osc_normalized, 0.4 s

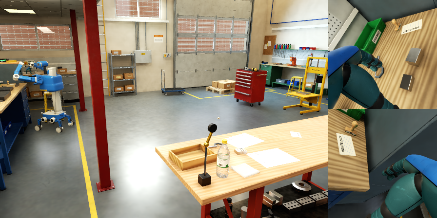R 590 -164 207, 0 0 -100, 100 0 0, 96, tips 15 -12 123, 21 106 124, 4 106 125. L 462 215 240, 0 0 -100, -100 0 0, 96, tips 15 12 123, 21 -106 124, 4 -106 125. Base. Camera -3187 3872 798, 21 -94 -28, -98 -22 0

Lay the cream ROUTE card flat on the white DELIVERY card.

[0.000, -0.003, 0.000, 0.000, 0.000, 0.000, -1.00, 0.000, 0.000, 0.000, 0.000, 0.000, 0.000, 0.000, 0.000, 0.000, 0.000, 0.000, 0.000, 0.000, 0.000, 0.000, -1.00, 0.000, 0.000, 0.000, 0.000, 0.000, 0.000, 0.000, 0.000, 0.000, 0.085, 0.011, 0.280]
